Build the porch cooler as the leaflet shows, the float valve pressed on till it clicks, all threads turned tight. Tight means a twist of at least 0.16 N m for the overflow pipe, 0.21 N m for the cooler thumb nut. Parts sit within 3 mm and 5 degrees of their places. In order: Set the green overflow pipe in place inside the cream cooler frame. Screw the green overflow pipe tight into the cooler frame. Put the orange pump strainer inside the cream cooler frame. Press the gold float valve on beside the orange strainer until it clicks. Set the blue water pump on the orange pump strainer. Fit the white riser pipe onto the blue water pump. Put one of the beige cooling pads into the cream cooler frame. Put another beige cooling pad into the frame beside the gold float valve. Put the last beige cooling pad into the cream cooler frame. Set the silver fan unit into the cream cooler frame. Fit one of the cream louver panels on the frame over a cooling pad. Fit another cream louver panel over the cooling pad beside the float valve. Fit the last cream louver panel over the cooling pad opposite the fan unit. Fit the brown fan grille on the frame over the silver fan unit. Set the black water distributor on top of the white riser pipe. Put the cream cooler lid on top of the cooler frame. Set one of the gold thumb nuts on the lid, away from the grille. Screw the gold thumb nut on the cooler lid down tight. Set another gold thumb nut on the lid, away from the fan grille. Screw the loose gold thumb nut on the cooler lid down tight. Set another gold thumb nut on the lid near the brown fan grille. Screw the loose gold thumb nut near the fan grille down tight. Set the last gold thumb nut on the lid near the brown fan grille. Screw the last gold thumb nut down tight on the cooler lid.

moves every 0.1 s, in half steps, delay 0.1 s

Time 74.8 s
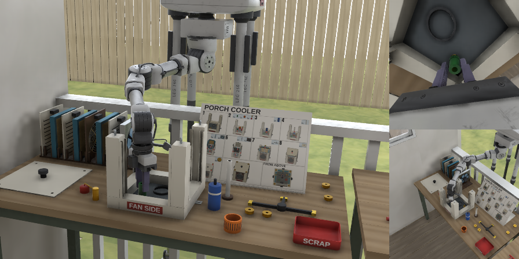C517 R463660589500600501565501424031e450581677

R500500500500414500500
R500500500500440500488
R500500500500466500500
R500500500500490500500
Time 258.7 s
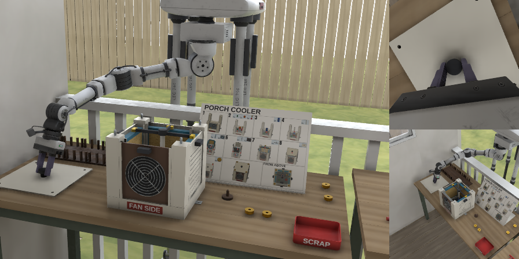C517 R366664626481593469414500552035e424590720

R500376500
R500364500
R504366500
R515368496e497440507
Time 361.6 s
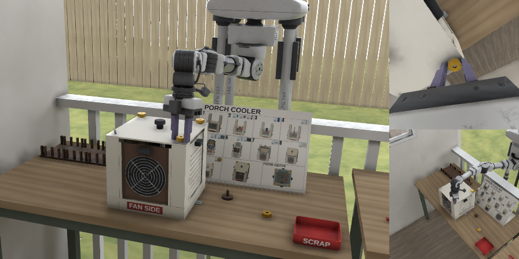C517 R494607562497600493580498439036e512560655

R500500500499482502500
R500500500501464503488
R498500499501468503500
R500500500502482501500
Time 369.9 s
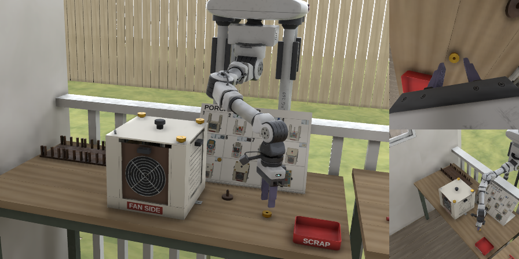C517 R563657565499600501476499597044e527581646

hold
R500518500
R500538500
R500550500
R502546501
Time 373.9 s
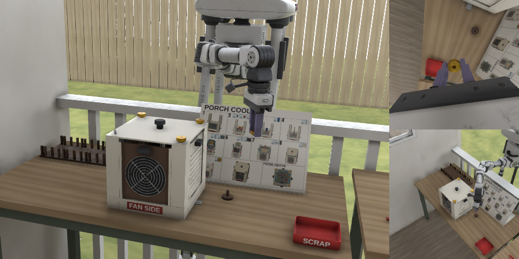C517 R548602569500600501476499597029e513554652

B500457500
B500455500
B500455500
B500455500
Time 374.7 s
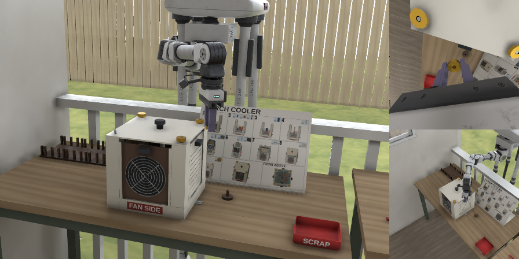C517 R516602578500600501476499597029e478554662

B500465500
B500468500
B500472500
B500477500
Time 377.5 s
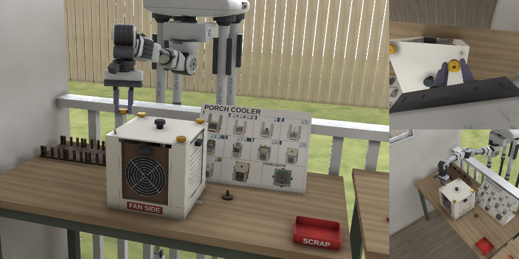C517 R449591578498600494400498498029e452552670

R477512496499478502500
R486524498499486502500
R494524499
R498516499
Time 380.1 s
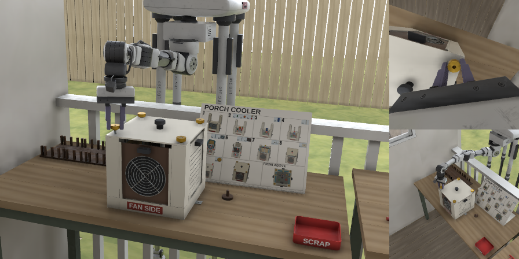C517 R443604577498600495403496476029e451559669

R498504499
hold
hold
R500502500499540497500
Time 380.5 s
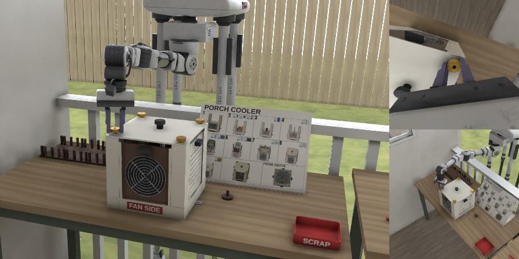C517 R443607577498600495403497476029e450560669

R500502500498582495500
R500502500498604495500
R500502500498606495500
R500500500498606495500
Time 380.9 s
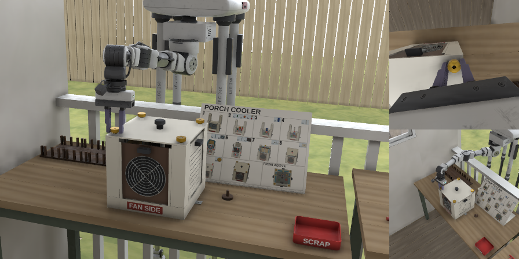C517 R443607577498600495402499520029e450560669

R500500500497606492500
R501500498497606492500
R501500498497604492500
R501500498496604494500
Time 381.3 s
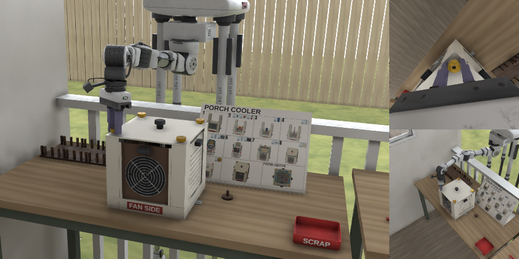C517 R443607577497600495434502575029e450559669

R501500498496604494500
R501500498496604494500
R501500498496604494500
R501500498496604494500
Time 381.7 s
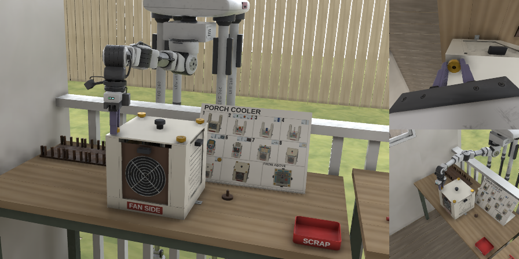C517 R443607577498600496511504599029e450559669

R501500498496604494500
R501498498498606495500
R501498498498602495500
R501498498497584497500
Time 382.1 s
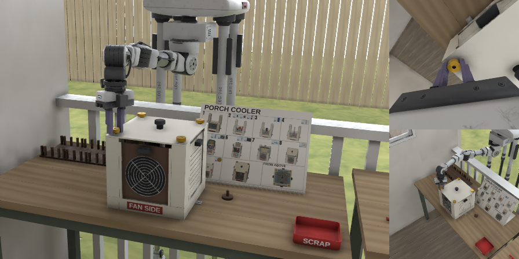C517 R443607577498600495575504566028e450559670

R501498498499560497510
R501498498499534497508
R501498498498510499500
R501498498499462502500
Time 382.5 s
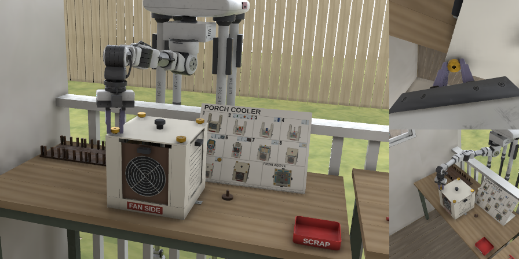C517 R443607577498600496597503526027e450559669

R498500499502418505500
R500502500502394505500
R500502500502390505500
R499500502502390505500
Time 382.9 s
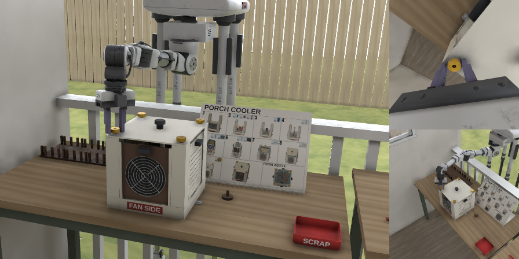C517 R443607577497600495581505558036e450559669

R500500500502390505500
R500500500501390507500
R500500500501390507500
R497498501503390508500
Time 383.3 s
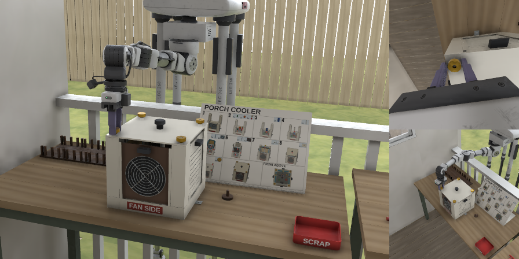C517 R443607577498600495508505600036e450559670

R500500500504390506500
R500500500502388505500
R500500500502388505500
R500500500501390507500
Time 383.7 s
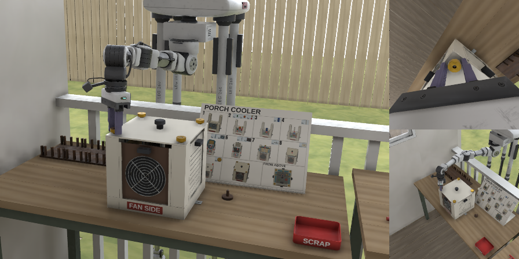C517 R443607577498600495435502576036e450559669

R503500499502390505500
R500500500502390505500
R498500499502390505500
R498500499501390507500
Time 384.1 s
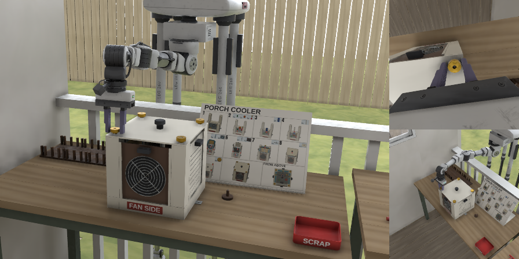C517 R443607577498600495400499509036e450560669

R500500500501388507500
R500500500501388507500
R500500500504390506500
R500500500504390506500
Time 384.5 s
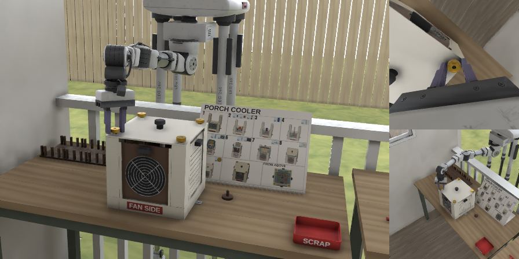C517 R443607577498600495417495444036e449560670

R500500500502390505500
R500500500502390505500
R500500500502390505500
R503500499502388505500
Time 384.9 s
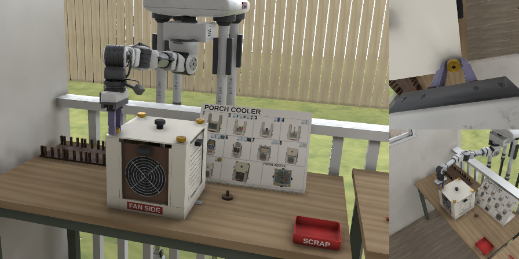C517 R443607577498600495490495401036e450560669

R500500500502388505500
R500500500501390507500
R500500500501394507500
R500500500502414505500
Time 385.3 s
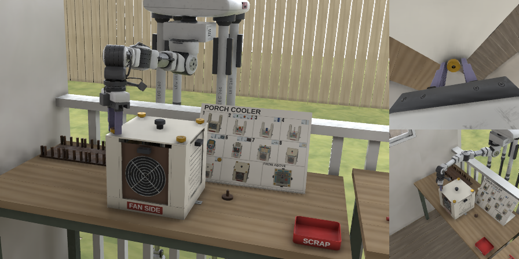C517 R443607577498600495563497423036e450560669

R500500500503438503488
R500500500501464503500
R500500500499482502500
hold
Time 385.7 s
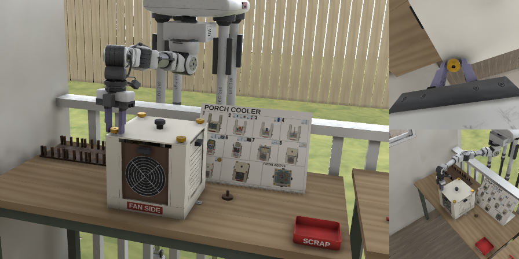C517 R443607577498600495591500459036e450560669

hold
hold
hold
R500500500499544497500
R500500500498586495500
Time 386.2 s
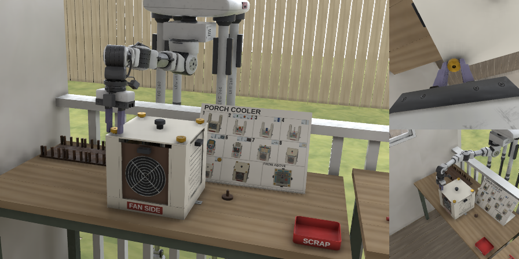C517 R443607577497600495593500462028e449560670

R500500500499608493500
R503500499497610492500
R503500499497612492500
R503500499495610491500
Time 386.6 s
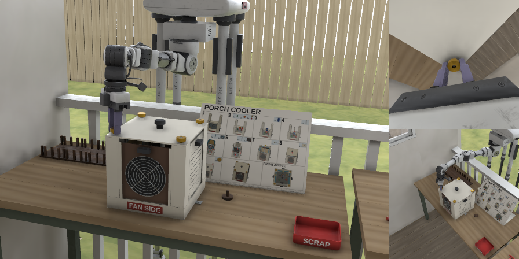C517 R443607577497600496557499418028e451560669

R503500499494610493500
R501500498494610493500
R501500498496610494500
R502500496496610494500
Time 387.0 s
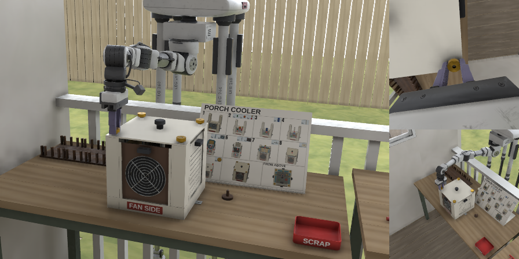C517 R443607577497600496474495404028e450560669

R502500496496612494500
R502500496496612494500
R502500496496610494500
R502500496495610496500
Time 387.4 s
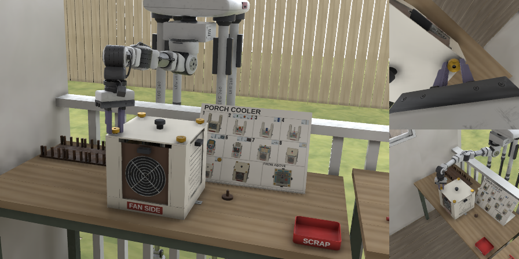C517 R443607577498600496413496450027e451560669

R502500496495610496500
R500500496496610494500
R500500496496610494500
R500500496496612494500
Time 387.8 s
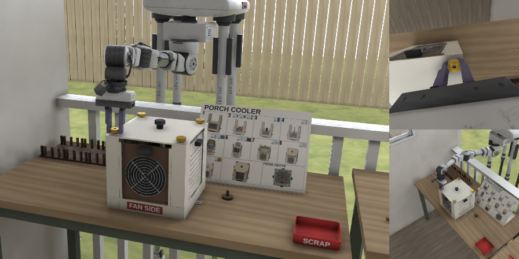C517 R443607577497600496401498516027e450560669

R500500496494612493500
R499500497494612493500
R499500497494610493500
R499500497496610494500
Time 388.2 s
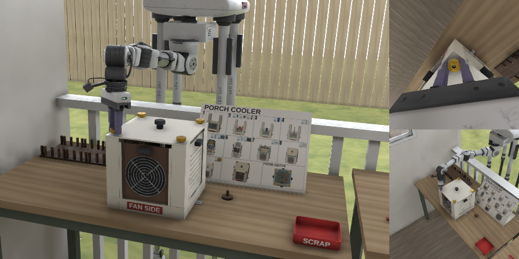C517 R443607577497600496441502581028e450559669

R499502497496610494500
R499502497496612494500
R499502497496612494500
R499502497496610494500
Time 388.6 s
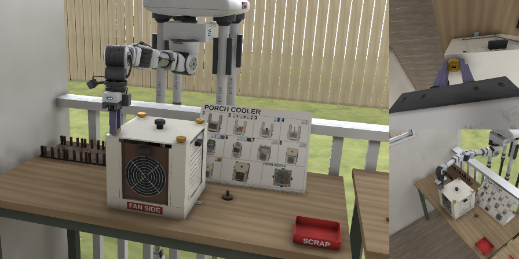C517 R443607577497600496525505597028e451559669

R499502497496610494500
R499502497496606494500
R499502497497588497500
R500502500497562497510
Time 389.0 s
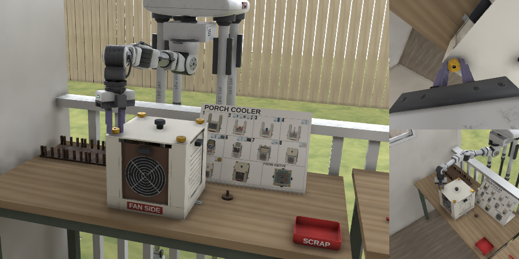C517 R443607577498600496585504552027e451559669

R500502500498536499508
R500500500498510499500
R500500500501462503500
R501500498502418505500
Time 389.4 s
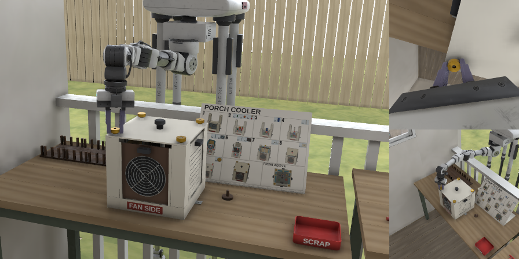C517 R443607577498600495597503525027e450559670

R498500499502394505500
R498502499502390505500
R498500499502390505500
R502500501501390507500
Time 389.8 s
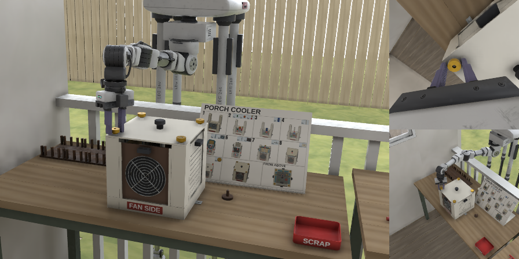C517 R443607577498600495561505579035e450559669

R502500501501390507500
R500500500502390505500
R498500499502390505500
R500500500501390507500
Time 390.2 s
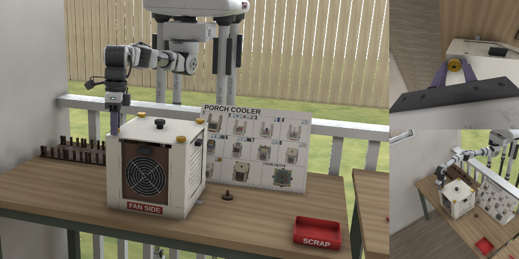C517 R443607577498600495488505599035e450559669

R500500500501388507500
R500500500504388506500
R500500500504390506500
R500500500502390505500
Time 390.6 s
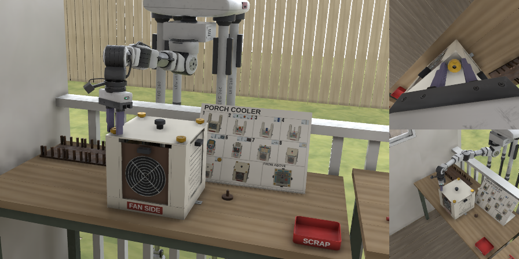C517 R443607577498600495422501562035e450560669

R500498500502390505500
R500500500502390505500
R501500498501390507500
R500500500501388507500
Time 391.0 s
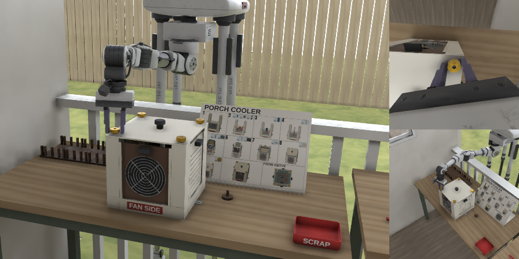C517 R443607577498600496401498490035e450560669

R500498500502388505500
R500500500502390505500
R500502500502390505500
R498500499502390505500
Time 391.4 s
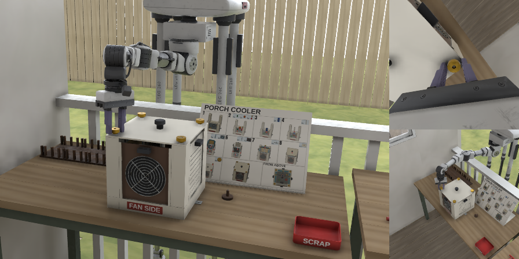C517 R443607577498600495437495422035e450560669

R500500500502390505500
R500500500501390507500
R500500500501388507500
R500500500504388506500
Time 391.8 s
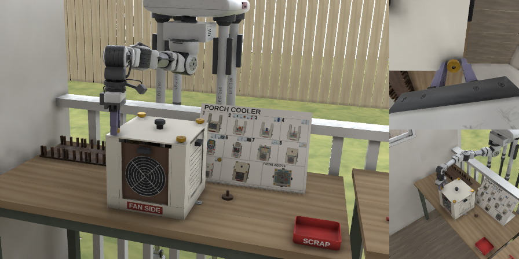C517 R443607577498600495510495401035e450560669

R500500500504390506500
R500500500502398505500
R500500500500432504500
hold
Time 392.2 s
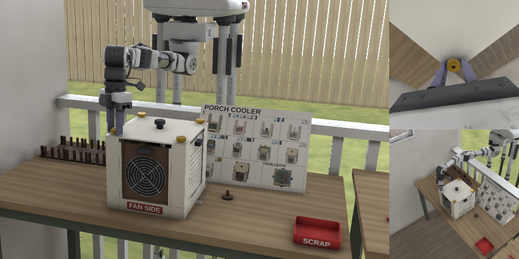C517 R443607577498600495576499435035e450560669

hold
hold
R500500500502482501500
R500500500502464501488
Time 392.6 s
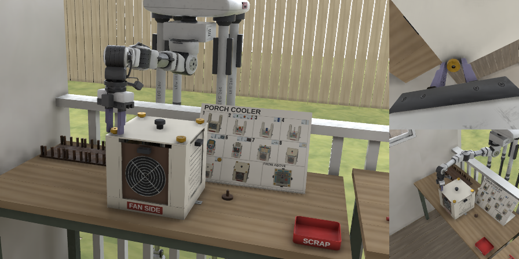C517 R443607577497600495583499445035e450560669

R500500500501468503500
R500500500499482502500
hold
hold
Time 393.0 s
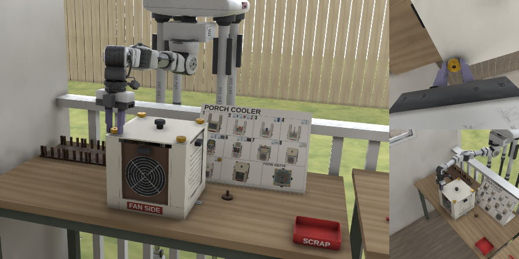C517 R443607577497600495592501462028e450560669

hold
hold
R500500500499544497500
R500500500498586495500
R502500501499608493500
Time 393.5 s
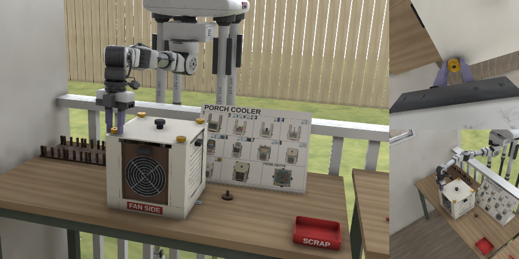C517 R443607577497600495592501461028e450560669

R503500499497610492500
R503500499495612491500
R503500499495610491500
R503500499495610491500
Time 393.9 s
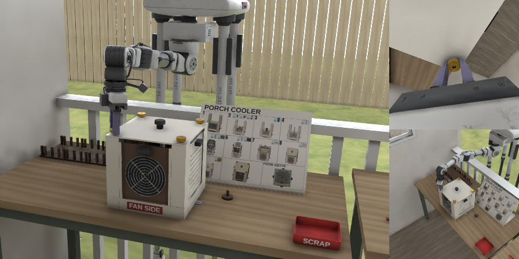C517 R443607577497600496531497405028e451560669

R503500499496610494500
R501500498496610494500
R502500496496610494500
R502500496496612494500
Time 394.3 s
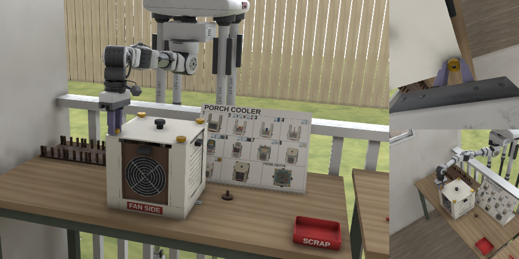C517 R443607577497600496456496411028e450560669

R502500496496612494500
R502500496495610496500
R502500496495610496500
R502500496496610494500
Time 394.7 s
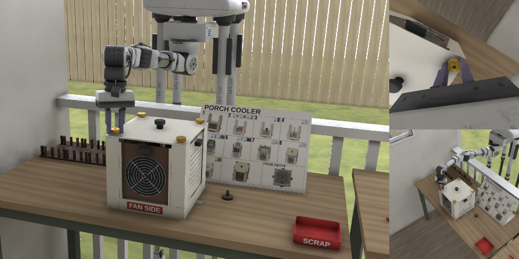C517 R443607577498600496409497459027e450560669

R500500496496610494500
R500500496496610494500
R500500496496612494500
R500500496494612493500
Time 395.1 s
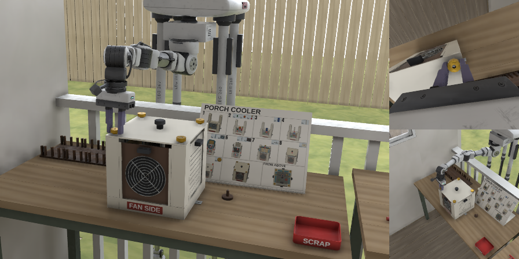C517 R443607577497600496410499543027e451560669

R500500496494612493500
R499500497494610493500
R499500497496610494500
R499500497496610494500
